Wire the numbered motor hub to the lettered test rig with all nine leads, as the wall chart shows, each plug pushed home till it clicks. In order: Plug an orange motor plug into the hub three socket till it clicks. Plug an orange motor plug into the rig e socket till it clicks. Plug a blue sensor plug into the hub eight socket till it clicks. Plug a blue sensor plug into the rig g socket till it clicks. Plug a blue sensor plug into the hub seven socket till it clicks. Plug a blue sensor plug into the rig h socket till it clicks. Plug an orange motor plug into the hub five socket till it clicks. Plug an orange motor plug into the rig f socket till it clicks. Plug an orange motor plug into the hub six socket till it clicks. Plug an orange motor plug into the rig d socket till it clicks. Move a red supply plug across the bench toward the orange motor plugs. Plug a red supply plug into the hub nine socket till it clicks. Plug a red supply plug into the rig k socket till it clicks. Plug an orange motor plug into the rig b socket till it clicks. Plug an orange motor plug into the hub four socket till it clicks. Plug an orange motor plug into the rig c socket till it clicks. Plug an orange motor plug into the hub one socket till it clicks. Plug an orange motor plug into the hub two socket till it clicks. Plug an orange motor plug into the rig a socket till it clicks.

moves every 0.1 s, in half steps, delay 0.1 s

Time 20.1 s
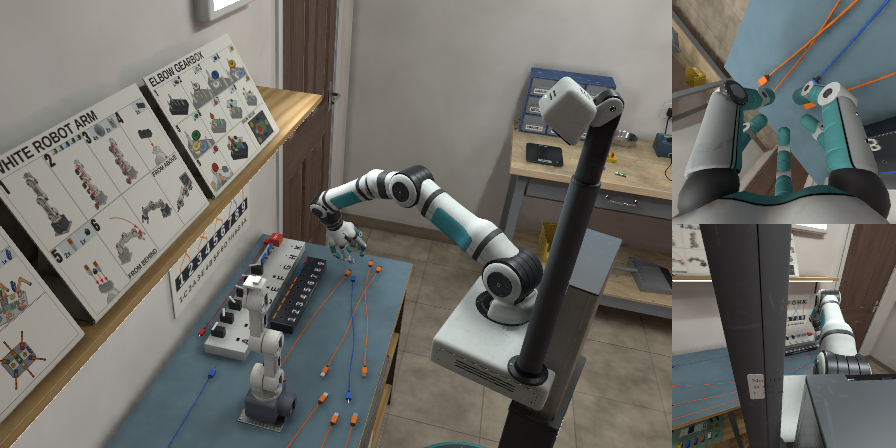C532 R532799671548586518417538541045t500469646i529490646m518525646r482525647l471490646e563690598

R502502501496464488500
R502502501496466488500
R500504500496466488500
R499504502496464488500
R501504503496464488500
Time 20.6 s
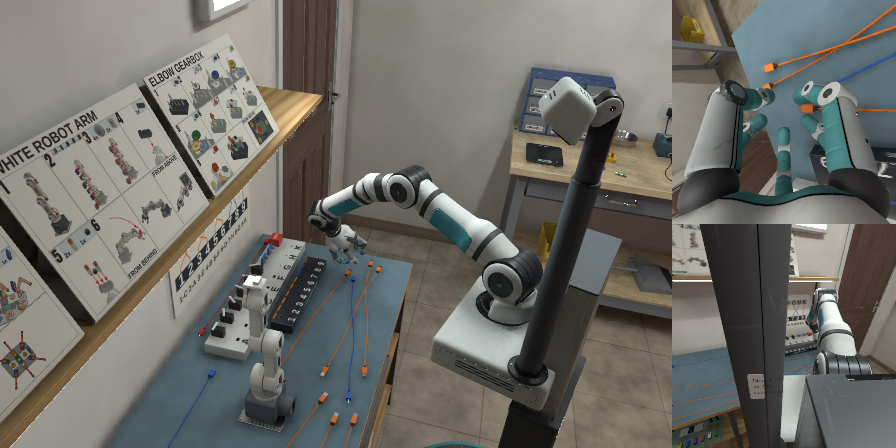C532 R531800671549581531413549510045t500469646i529490646m518525646r482525647l471490646e561689595

R501504503494466487500
R501506503494466487500
R501506503496466488500
R501506503496466488500
R501506503494466487500
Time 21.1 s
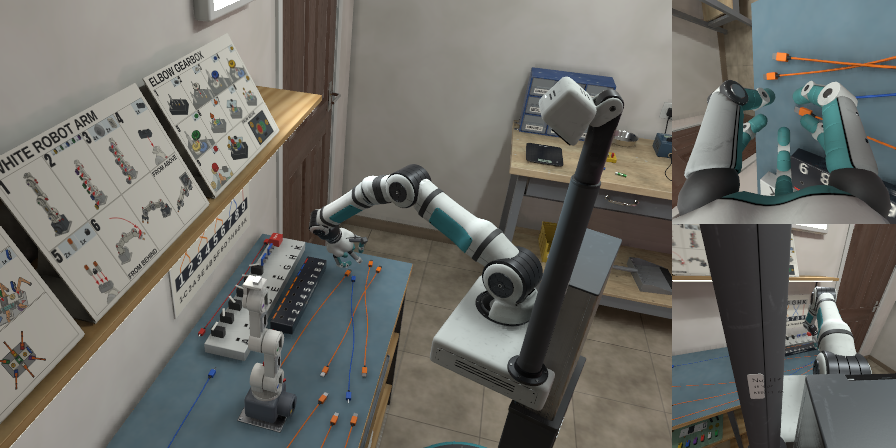C532 R531802673547577543422559480045t500469646i529490646m518525646r482525647l471490646e560687594

R500506504494466487500
R500506504494466487500
R501508503494466487500
R501510503494466487500
R501512503494466487500
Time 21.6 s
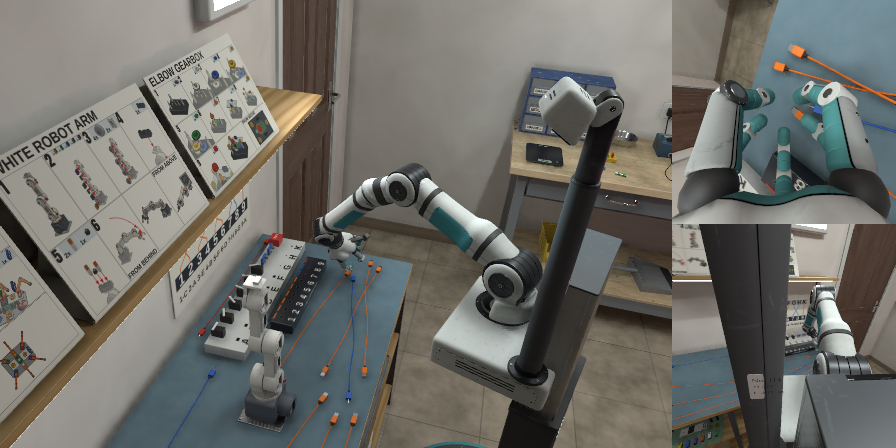C532 R530805674540574554444566451045t500469646i529490646m518525646r482525647l471490646e560686593

R501514503494466487500
R500520500494468487500
R500524500495472490500
R503528499497482492500
R503526499500490496500
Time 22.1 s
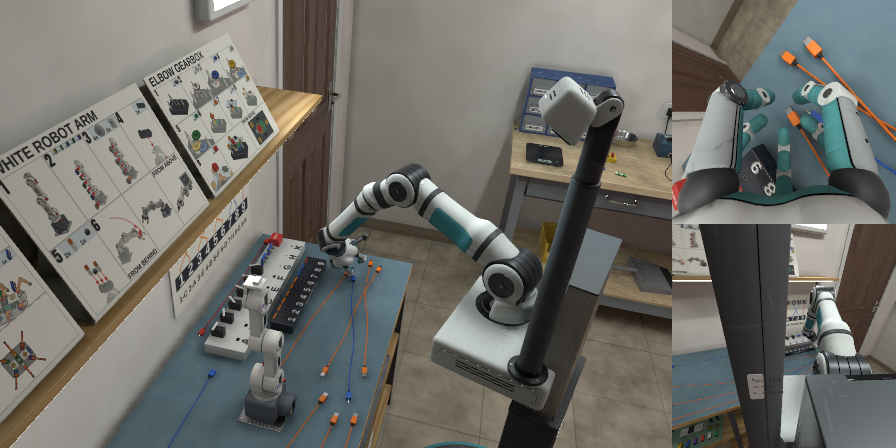C532 R530810675534573559463568437045t500469646i529490646m518525646r482525647l471490646e559688593

R500516500
R500504500500498500500
R503498499
hold
hold
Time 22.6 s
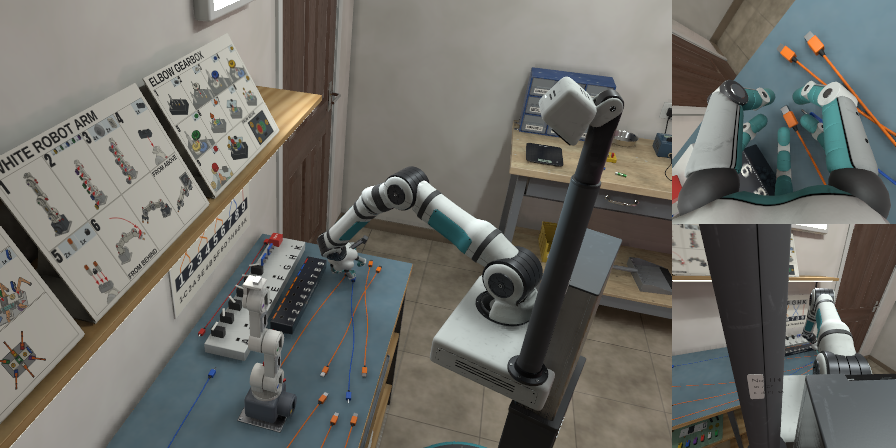C532 R530813675533573560465569436045t500469646i529490646m518525646r482525647l471490646e559689593

R499498504498500495500
R498500506494498489500
R496502505491498486500
R495504507489500483500
R495506507489500483500
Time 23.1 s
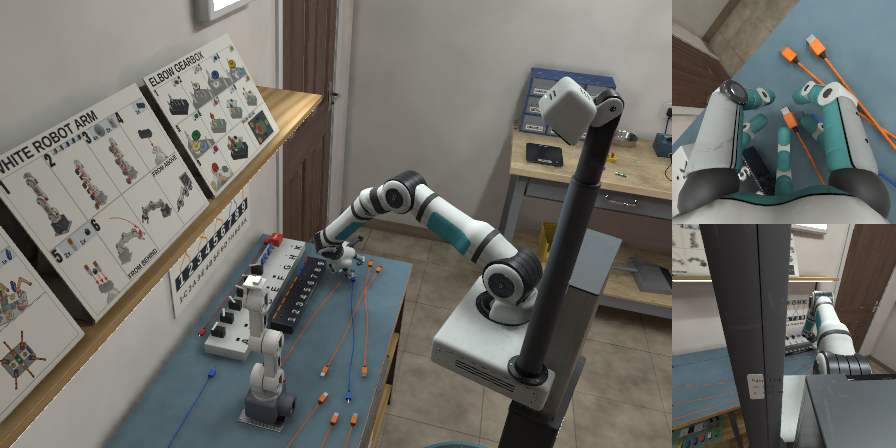C532 R529813676540573556473568432045t500469646i529490646m518525646r482525647l471490646e558695594

R495510507491498484500
R498516506494498489500
R501520503t500501500i499500500m499499500r501499500l501501500
R503514499499500497500t500505500i496502500m497496500r503496500l504502500
R501506496t500508500i492503500m495494500r505493500l508503500
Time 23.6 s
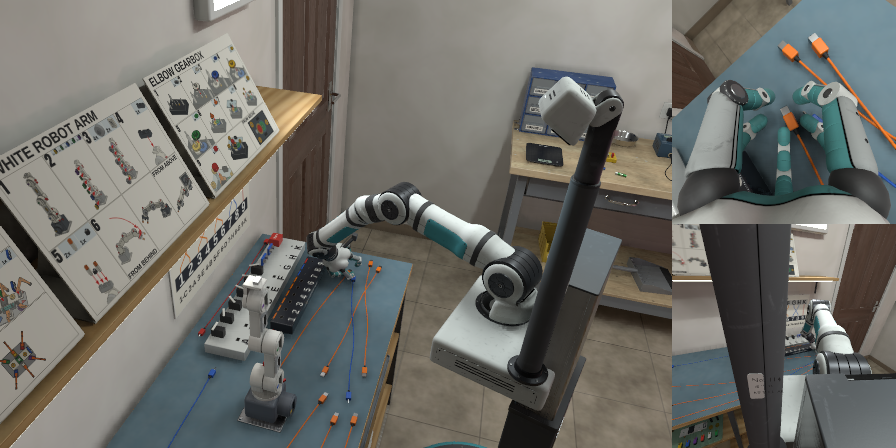C532 R528818677547571552480566428039t500472646i527491646m516521646r483523647l473491646e556703595

R500504496t500510500i490503500m494494501r507491500l510503500
R500504496t500511500i489503500m493493501r507490500l511503500
R501502496t500503500i498500499m499499500r502498499l502501499
R501502496t500503498i494502497m496496497r504495496l506502497
R501502496t500502498i495502497m495496496r505495496l505502497
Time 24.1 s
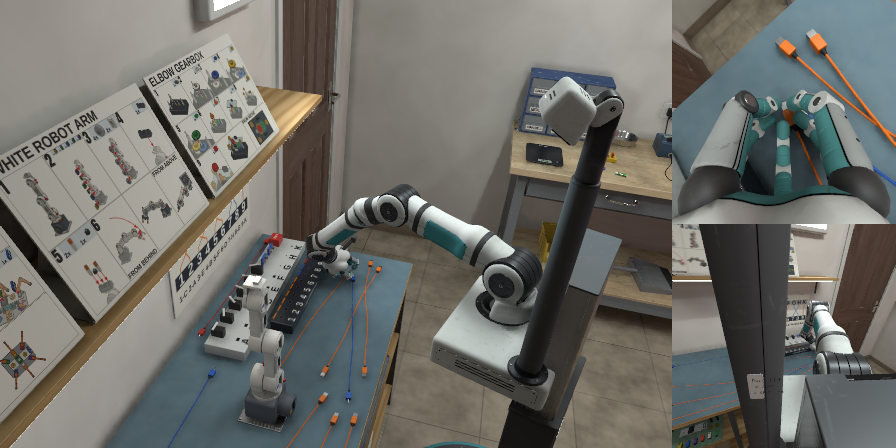C532 R528819676546571552480566428022t500481646i518494646m513515646r488515646l482494646e556704595

R500502496t500503498i495502497l505502497
R500502496r505497498
hold
R501502496
R501502496
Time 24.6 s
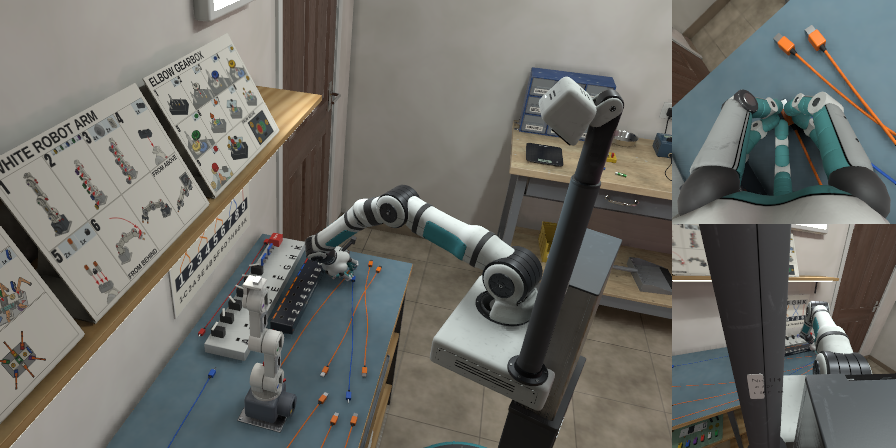C532 R528820675546571552480566428017t500484644i513496643m513511644r488511645l487496643e555704594

R501500496
R503496499
R503486499
R503474499
R502460501
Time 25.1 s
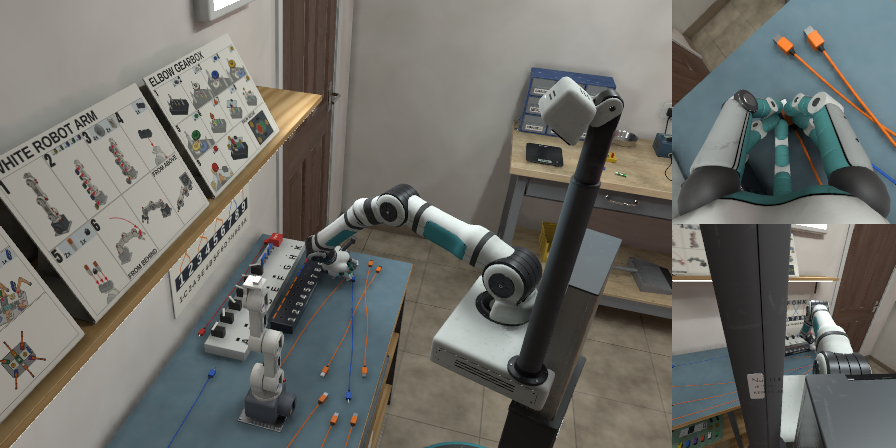C532 R528817675546571552480566428017t500484644i513496643m513511645r488511645l487496643e555702594

R502454501
R503460499
R503472499
R502484501
hold
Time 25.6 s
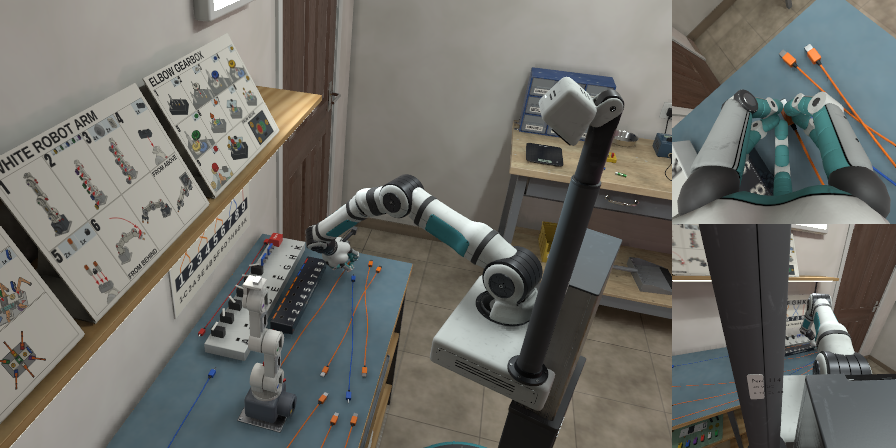C532 R528809675546572552480566428017t500484644i513496643m513511645r488511645l487496643e557695593

hold
hold
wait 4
R499480497503504503500
R498462495504508506500
R493458491506514511500
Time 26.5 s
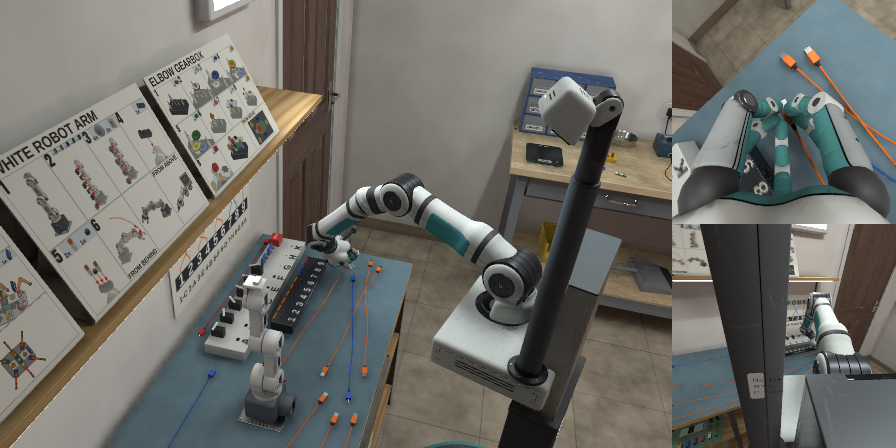C532 R527805674546572552476567430017t500484644i513496643m513511645r488511645l487496643e557692592

R491464486509520516500
R488468482512526520500
R488474482514528520500
R486478482514528520500
R485482479512528520500
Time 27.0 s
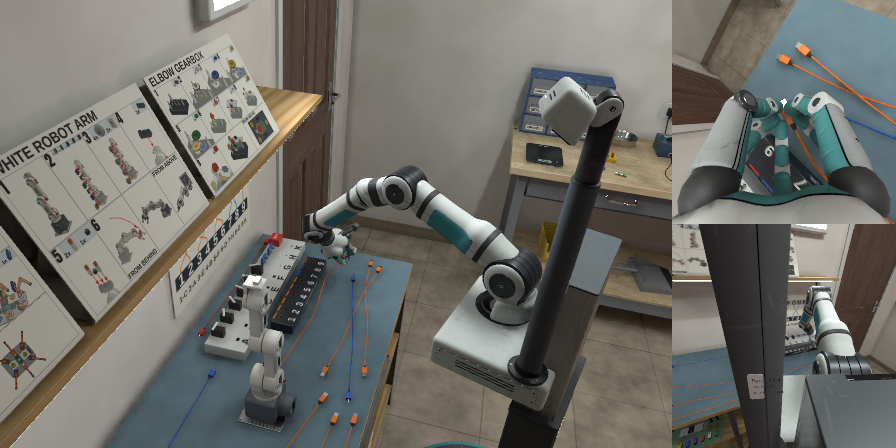C532 R523797670545574550450567446017t500484644i513496643m513511645r488511645l487496643e557686589

R485484479512528520500
R485484479514528520500
R483486476513528522500
R482488476511528521500
R483490476512530520500
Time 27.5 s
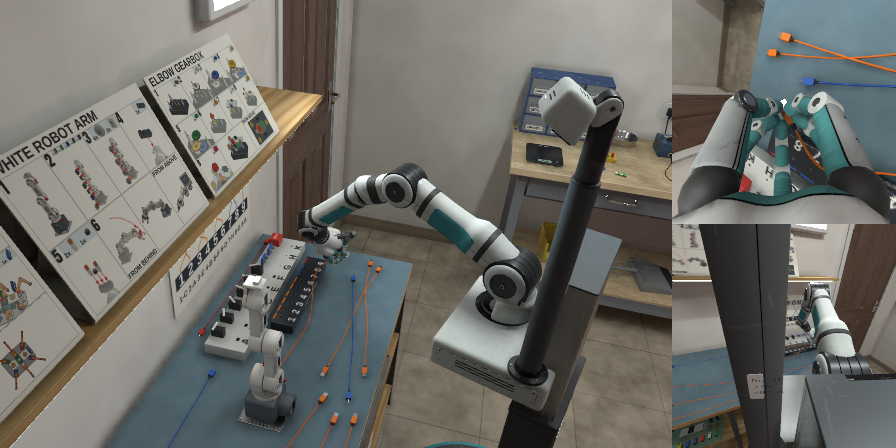C532 R518794663544577547426560470017t500484644i513496643m513511645r488511645l487496643e556683586

R483490478512530520500
R482490476511528521500
R482490476511528521500
R482492476512528520500
R482494476512528520500
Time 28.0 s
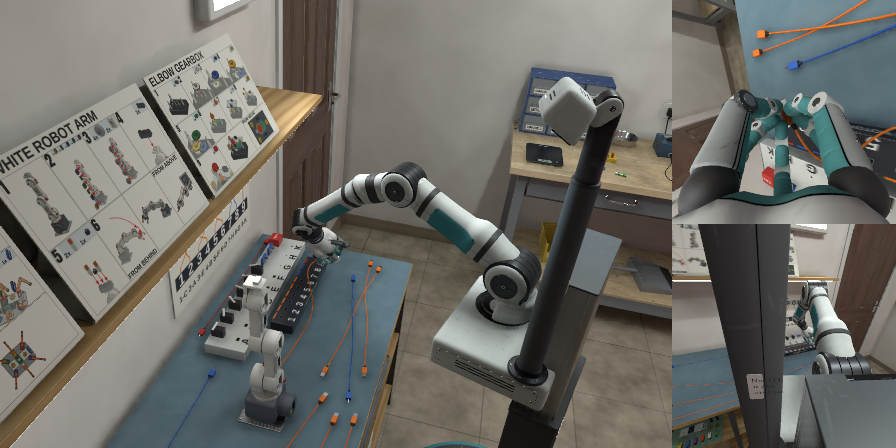C532 R512792657541580544411546499017t500484644i513496643m513511645r488511645l487496643e555681583

R480494475511528521500
R480494473511530521500
R480496473512530520500
R482496476512528520500
R480496475511528521500
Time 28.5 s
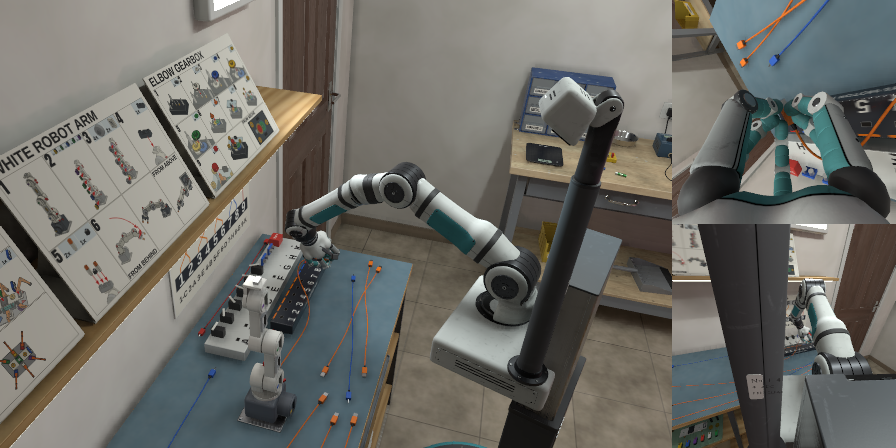C532 R506791649537583543408525532017t500484644i513496643m513511645r488511645l487496643e554680580

R480496475511530521500
R480496475509530521500
R480496475510528519500
R480498475512528520500
R480498475511530521500
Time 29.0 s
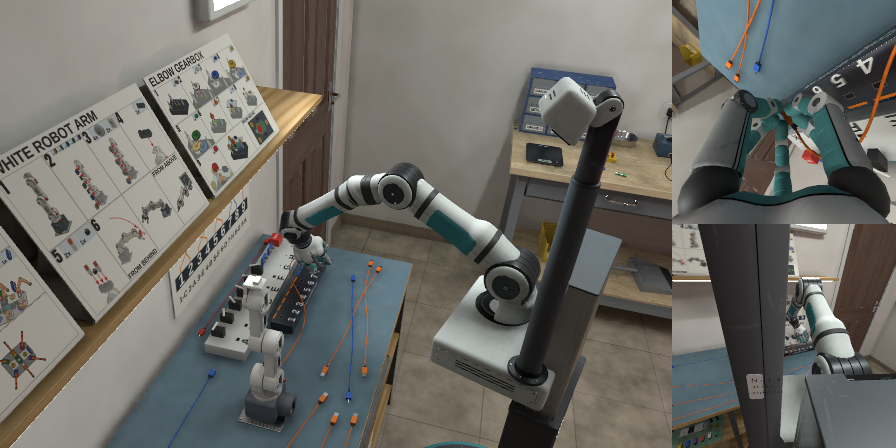C532 R499791642533585542418503558017t500484644i513496643m513511645r488511645l487496643e552679576

R482498476509530521500
R482498476509528521500
R480498475511528521500
R480500475511530521500
R482502474510530519500
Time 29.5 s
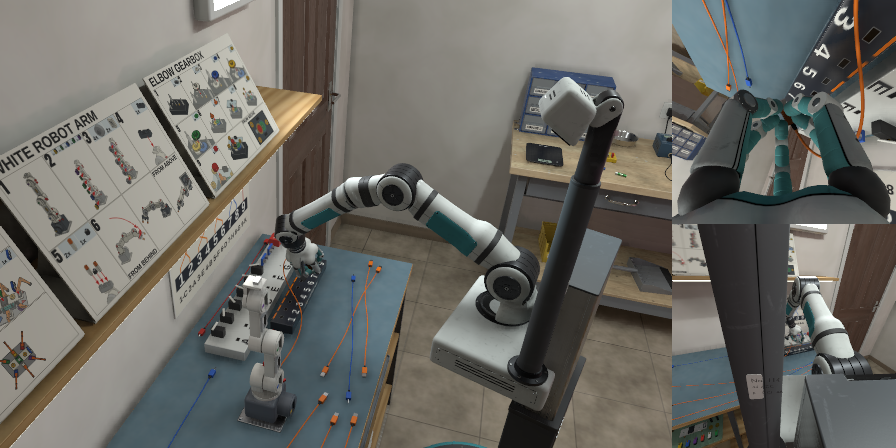C532 R493791635528587542439482577017t500484644i513496643m513511645r488511645l487496643e551678573

R482502476510528519500
R482502476509528521500
R482502476509530521500
R482504476509530521500
R483506478509530521500
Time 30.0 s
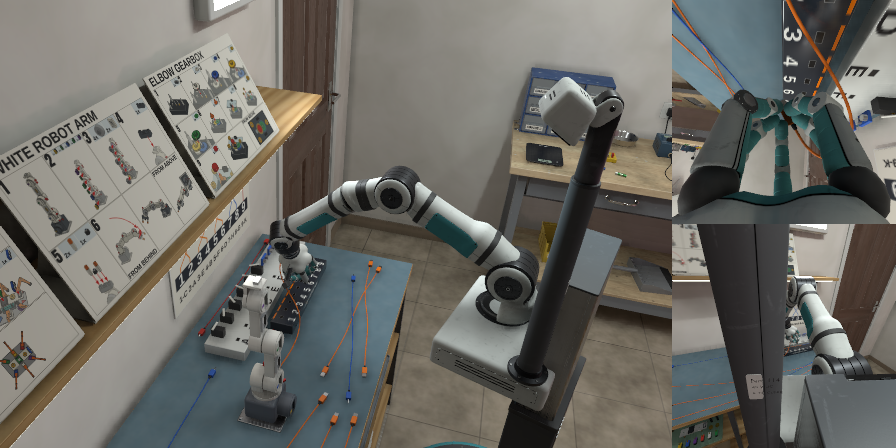C532 R487793629524587542465467588017t500484644i513496643m513511645r488511645l487496643e549678569

R483506478509528521500
R483506478511528521500
R485508479511530521500
R486510480509530521500
R486512480509528521500
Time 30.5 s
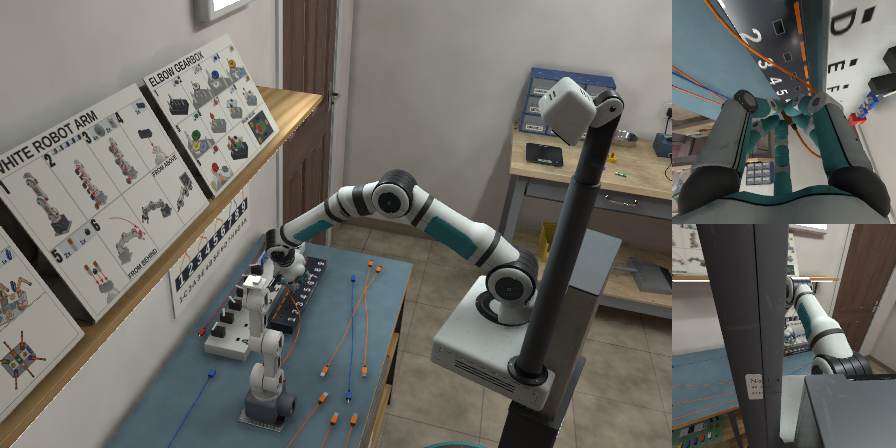C532 R482796622519587545501454589017t500484644i513496643m513511645r488511645l487496643e547679566

R486516480509528521500
R490522481508526518500
R491528484507522516500
R494530489506516511500
R498528495503510508500
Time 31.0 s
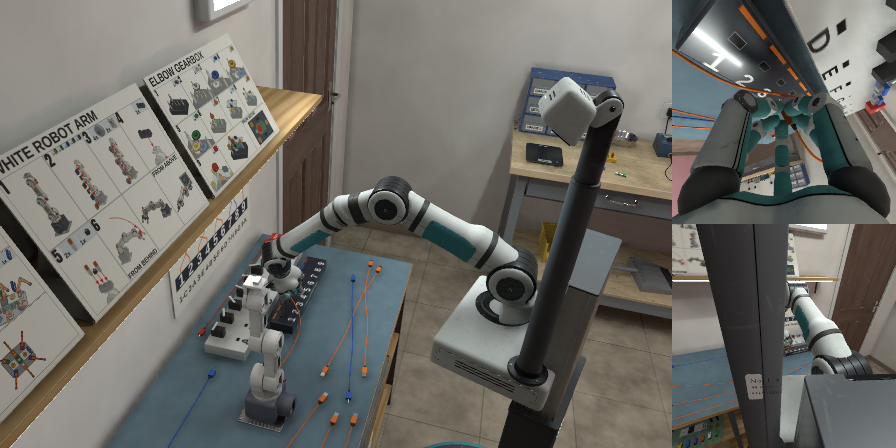C532 R479802618516586548524450583017t500484644i513496643m513511645r488511645l487496643e544684564

R500516500
hold
hold
R504498500
hold
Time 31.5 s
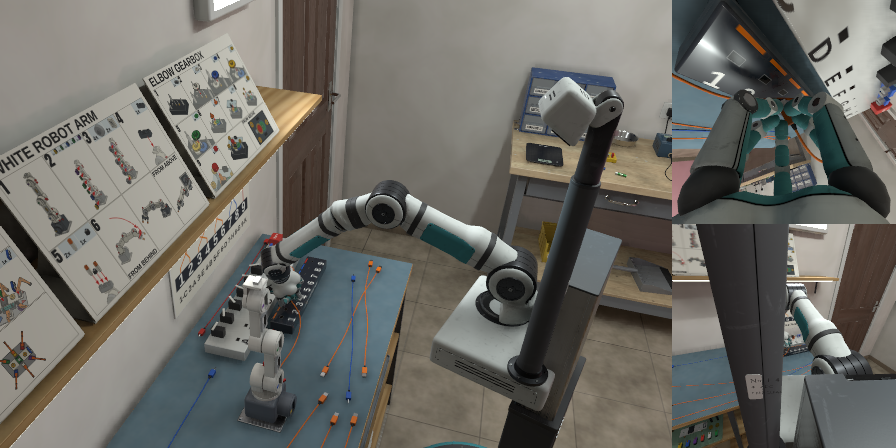C532 R479805618516586548527450582017t500484644i513496643m513511645r488511645l487496643e544685564

hold
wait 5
R497506501500496500500
R493514502500492500500
R497514503
R504506506
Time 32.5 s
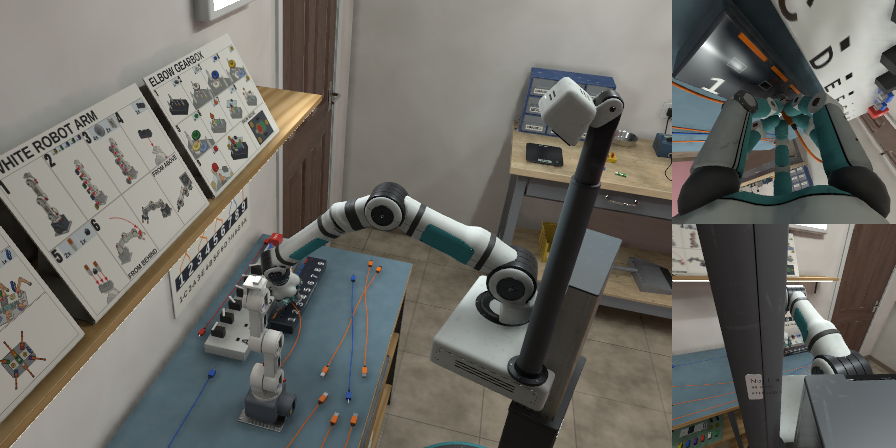C532 R477807618514586548524450583017t500484644i513496643m513511645r488511645l487496643e543687564

R508502507
R507502505
R507502505
R509502505
R509504505
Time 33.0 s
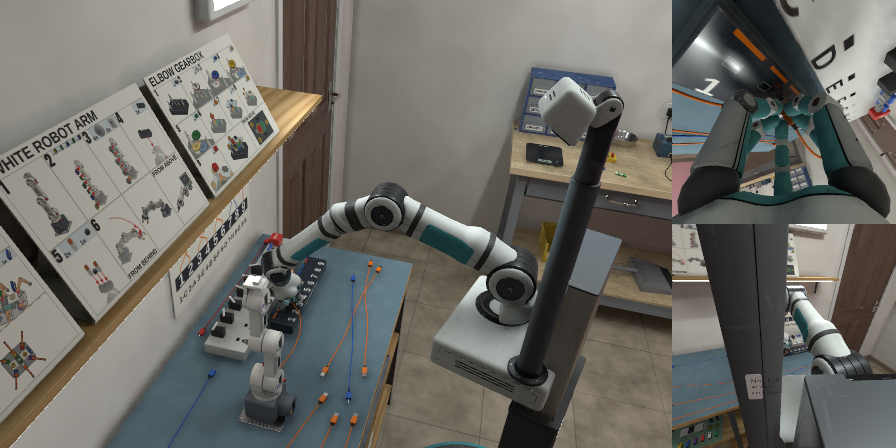C532 R479808620514586548524450583017t500484644i513496643m513512645r488511645l487496643e543687565

R506502507
R502502505
R500504504
R501504503
R500502500
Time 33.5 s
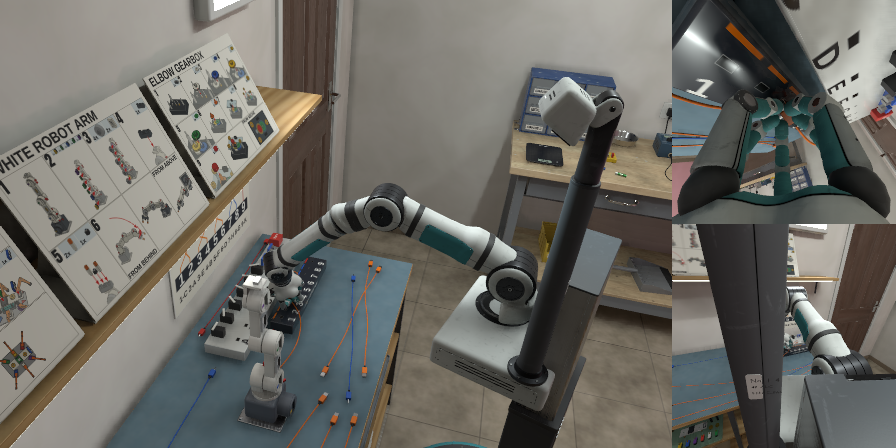C532 R479810621514586548524450583017t500484644i513496643m513512645r488511645l487496643e543689566

R501500498
R501500496499500502500
R501496496492500503500
R501492496485500505500
R503490497476500506500
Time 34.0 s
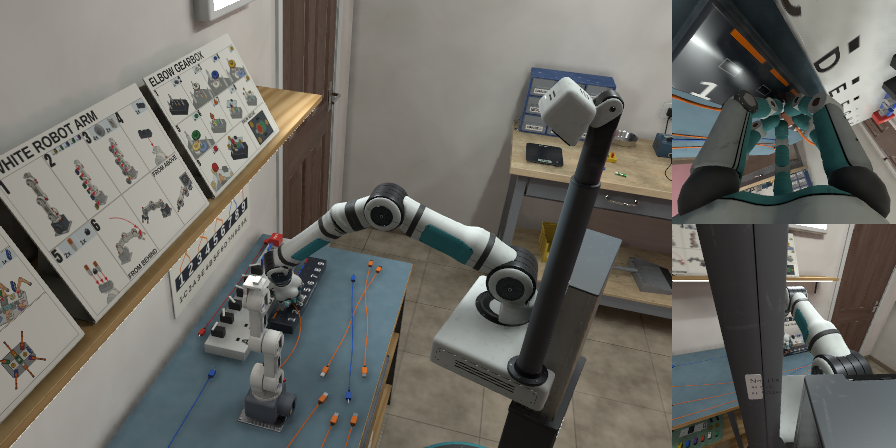C532 R478810620512590542525457587017t500484644i513496643m513512645r488511645l487496643e544687566

R503492499471500508500
R500492500471500508500
R503494499473500509500
R503496499473494509500
R504498501474490507500
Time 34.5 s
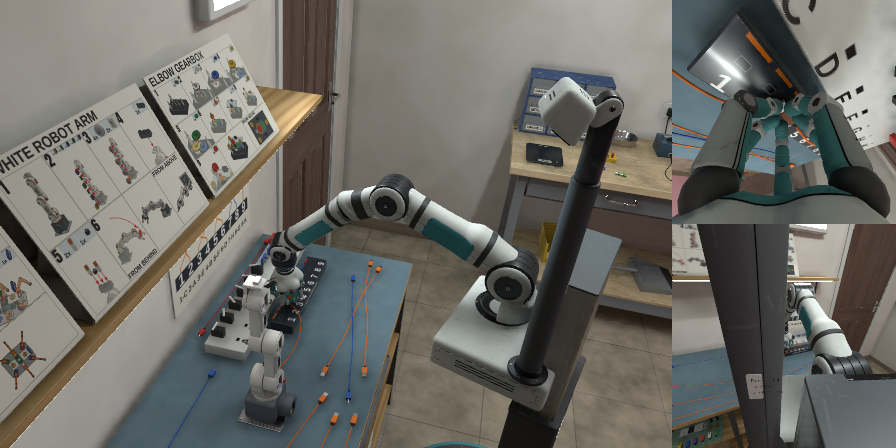C532 R478809619504598517524482595017t500484644i513496643m513512645r488511645l487496643e548684573

R502498501476490506500
R503500499479496505500
R501500498488506504500
R501500498496516500500
R499500497500520500500
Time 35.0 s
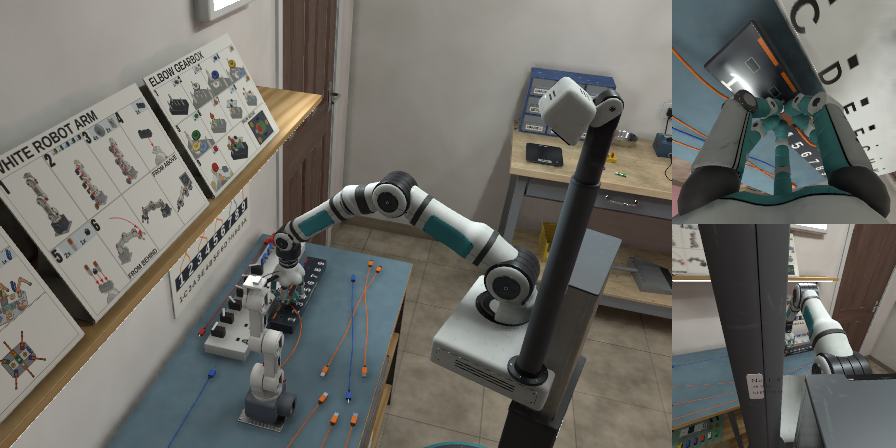C532 R478809618502600505527495596017t500484644i513496643m513512645r488511645l487496643e549685577

R501500498500516500500
R502498501500500500500
R505496504500488500500
R505496504500490500500
hold
